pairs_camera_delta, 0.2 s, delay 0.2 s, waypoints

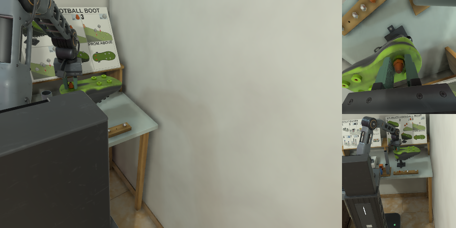R -405 -119 917, -13 81 57, -94 7 -32, 24. Base. Camera 689, 14 -81 -57

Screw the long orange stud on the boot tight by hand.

position x=+0 y=+0 z=+0 rotation rx=+4.0 ry=-23.7 rz=-16.5 | base forward=+0 left=+0 turn_left=+0.0
